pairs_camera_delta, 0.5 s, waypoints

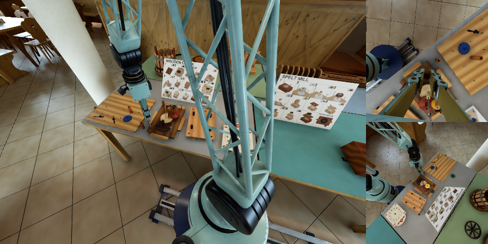R -212 -39 720, 0 64 77, -47 -68 56, 18. Base. Head -30 50. Camera 671, 0 -64 -77

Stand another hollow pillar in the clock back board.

position x=+0 y=+15 z=+17 rotation rx=+0.5 ry=+0.0 rz=+0.0 grip=-8 | base forward=+0 left=+0 turn_left=+0.0
